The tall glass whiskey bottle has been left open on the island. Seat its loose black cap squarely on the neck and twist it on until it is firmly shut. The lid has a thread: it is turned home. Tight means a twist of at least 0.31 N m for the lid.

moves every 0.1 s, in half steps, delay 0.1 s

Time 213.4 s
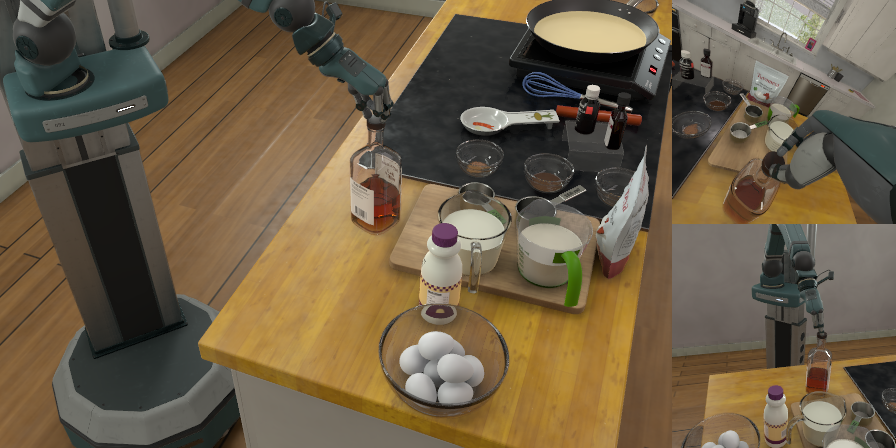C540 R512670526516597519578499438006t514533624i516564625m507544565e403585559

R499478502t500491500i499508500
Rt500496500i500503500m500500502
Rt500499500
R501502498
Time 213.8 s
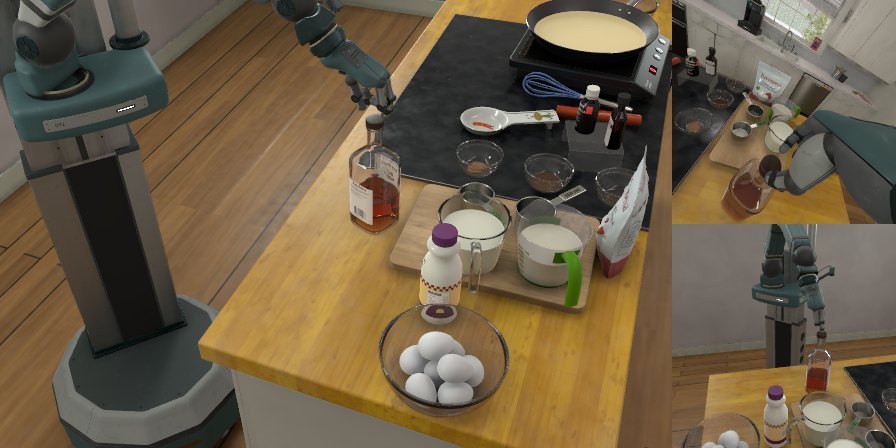C540 R511667526513597518580500440020t515523624i515571625m506543574e402585560

hold
R498498499t500494500i500506500
R492484498505508496500t500482500i500517500
R479468497510518490500t500471500i499528500
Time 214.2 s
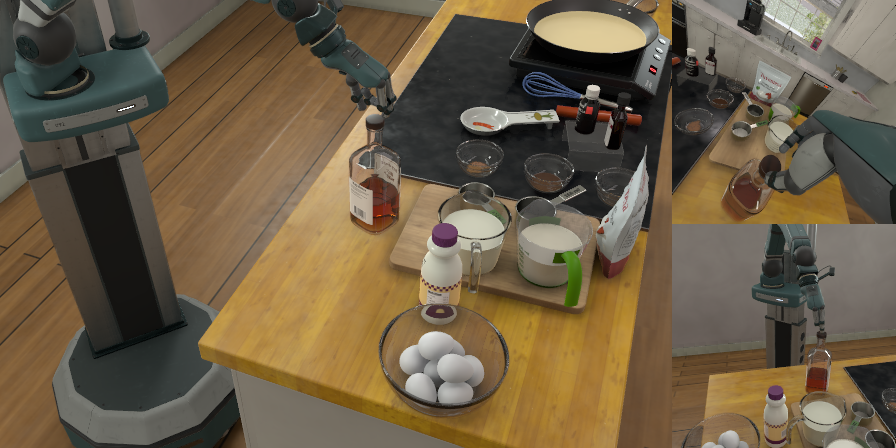C540 R512667526513597518580500440021t515522624i515572625m506543574e402585560

R453460494516528484500t501473499i500528498
R426458492522538478500t500481498
R408468491525544473500
R401478492525544468500t500496499
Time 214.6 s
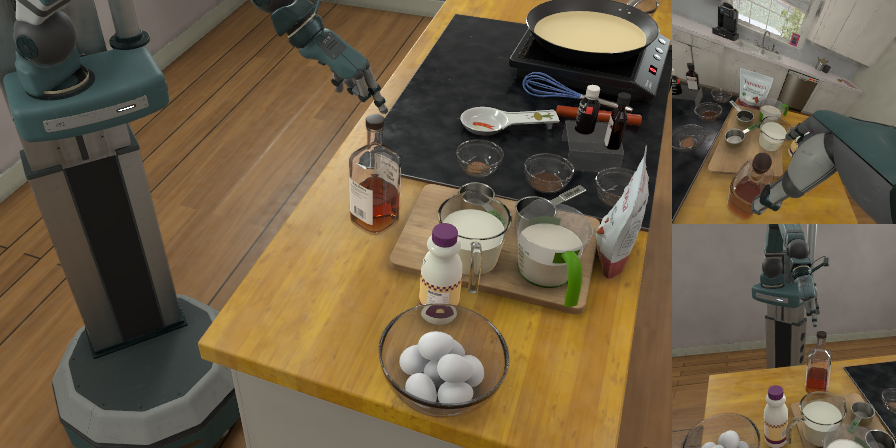C540 R503659525528593524567499425066t515492624i515603625m506544574e391577562

R410490492525544461500
R422498495524542454500
R439502498521534455500
R455504498516524461500
